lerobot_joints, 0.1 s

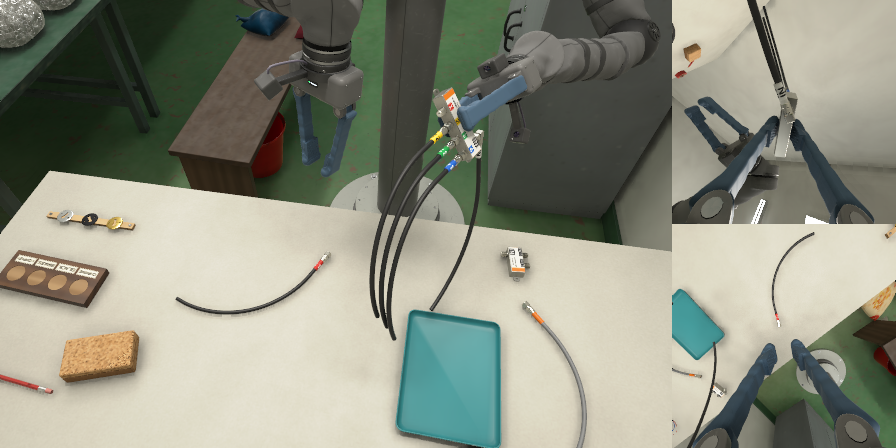R joints 83 12 -65 59 110 -130 -60, 693 -115 222, 13 -8 -99, -54 -84 0, 24. L joints 37 36 -45 110 -7 -24 27, 679 80 308, 85 -51 15, 30 69 65, 16. Camera 1228 13 753, -61 -13 -78, -16 99 -4
{"right_j1.pos": 83.1, "right_j2.pos": 12.4, "right_j3.pos": -65.1, "right_j4.pos": 59.2, "right_j5.pos": 110.0, "right_j6.pos": -130.2, "right_j7.pos": -59.8, "right_grip.pos": 19, "left_j1.pos": 37.3, "left_j2.pos": 36.4, "left_j3.pos": -44.8, "left_j4.pos": 109.9, "left_j5.pos": -7.4, "left_j6.pos": -24.3, "left_j7.pos": 26.9, "left_grip.pos": 13}

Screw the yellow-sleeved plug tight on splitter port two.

{"right_j1.pos": 75.0, "right_j2.pos": 12.1, "right_j3.pos": -65.6, "right_j4.pos": 61.3, "right_j5.pos": 94.2, "right_j6.pos": -118.8, "right_j7.pos": -68.2, "right_grip.pos": 19, "left_j1.pos": 37.0, "left_j2.pos": 36.4, "left_j3.pos": -44.4, "left_j4.pos": 109.8, "left_j5.pos": -8.0, "left_j6.pos": -24.3, "left_j7.pos": 26.7, "left_grip.pos": 0}
